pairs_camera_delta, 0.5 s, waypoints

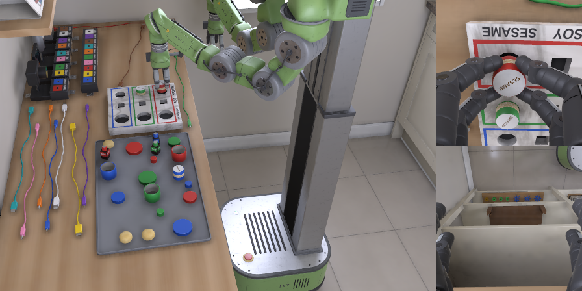R -15 -424 2239, -3 75 66, 17 65 -74, 126, tips 18 -74 147, 18 74 147, -18 74 147, -18 -74 147. L -213 -232 1907, -2 75 66, 18 65 -74, 12, tips 19 13 146, 18 -14 146, -18 -14 146, -18 15 146. Base. Camera 1157, 3 -75 -66

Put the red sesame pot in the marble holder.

R: position x=+0 y=+0 z=+0 rotation rx=+0.1 ry=+0.0 rz=+0.1 | L: position x=-1 y=+13 z=+12 grip=-11 thumb thumb_x=-1 thumb_y=-9 thumb_z=-3 index index_x=+1 index_y=+13 index_z=-6 middle middle_x=+1 middle_y=+14 middle_z=-5 ring ring_x=+1 ring_y=-14 ring_z=-5 | base forward=+0 left=+0 turn_left=+0.0
